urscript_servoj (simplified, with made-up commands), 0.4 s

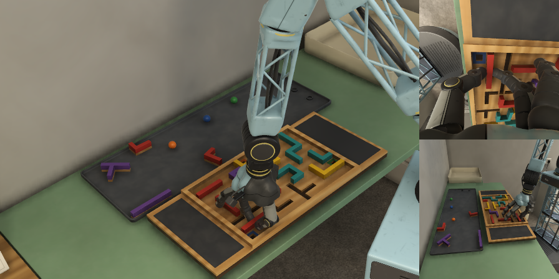R joints -11 32 -3 138 -24 5 52, 507 44 66, 10 -5 -99, 93 -35 11, 9, tips 0 -16 176, 30 100 173, 0 16 178, -30 100 173. Torso joints 547. Base. Camera -21 1083 1231, 42 -67 -61, -88 -48 -7
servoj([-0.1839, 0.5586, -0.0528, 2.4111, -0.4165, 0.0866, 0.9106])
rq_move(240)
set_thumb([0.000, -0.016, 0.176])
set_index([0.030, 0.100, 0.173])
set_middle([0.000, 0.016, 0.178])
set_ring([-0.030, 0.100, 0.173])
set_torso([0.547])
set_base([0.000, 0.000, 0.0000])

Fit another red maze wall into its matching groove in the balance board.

servoj([-0.1150, 0.5601, 0.0081, 2.3995, -0.4134, 0.1154, 0.8868])
rq_move(234)
set_thumb([0.000, -0.018, 0.176])
set_index([0.030, 0.101, 0.173])
set_middle([0.000, 0.018, 0.179])
set_ring([-0.030, 0.101, 0.173])
set_base([0.000, 0.000, -0.0003])
